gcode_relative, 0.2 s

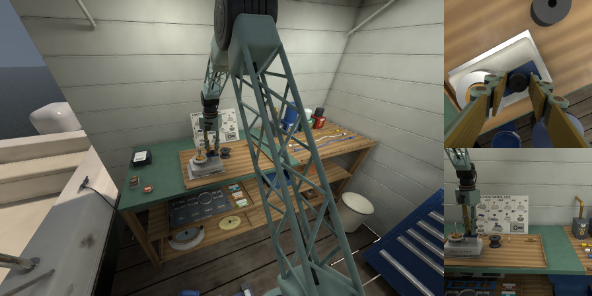R 859 -25 167, 0 0 -100, -57 -82 0, 41. Base. Camera 64 181 722, 79 -27 -55, -33 -94 0

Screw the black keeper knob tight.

G91 G1 X0.0 Y0.0 Z0.0 A0.0 B0.0 C0.4 S17.2
